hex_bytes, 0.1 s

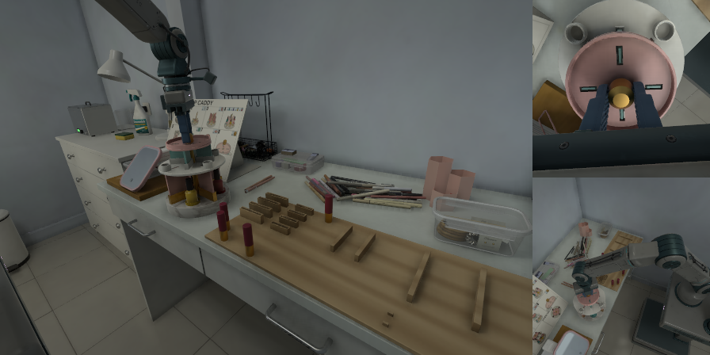R -224 148 695, 1 100 0, 8 0 -100, 26. Base. Camera 349, -2 37 93, 100 7 0

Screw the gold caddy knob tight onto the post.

8018008007F47E6AC8FFF800800800
